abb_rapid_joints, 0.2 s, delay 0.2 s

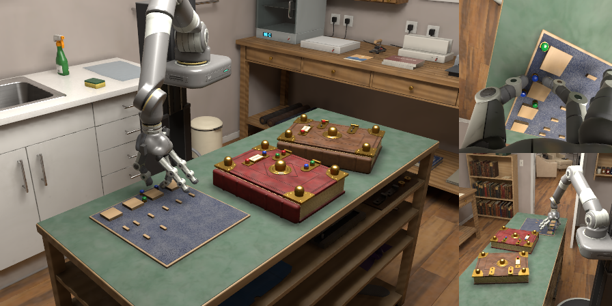R joints 67 50 1 93 -13 43 -86, 294 -539 900, 0 1 -100, 99 17 0, 27, tips 0 -27 175, 30 124 157, 0 23 178, -30 125 156. Torso joints 867. Base. Camera 1200 -1557 1616, -48 77 -42, 85 53 0
MoveAbsJ [67.5,50.3,1.2,93.2,-12.6,42.8,-86.1], vmax, fine, tool0;
g_MoveTo 27.0;
Set_thumb [0.0,-26.8,175.4];
Set_index [30.3,124.4,157.1];
Set_middle [0.0,23.5,178.0];
Set_ring [-30.3,124.8,156.5];
Set_torso [867.3];
Set_base [0.0,0.0,0.0];

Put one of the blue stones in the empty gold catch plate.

MoveAbsJ [67.5,51.2,1.2,93.0,-12.4,41.9,-85.9], vmax, fine, tool0;
g_MoveTo 9.3;
Set_thumb [0.0,-21.0,174.2];
Set_index [30.3,124.1,157.5];
Set_middle [0.0,15.8,175.7];
Set_ring [-30.3,123.3,158.0];
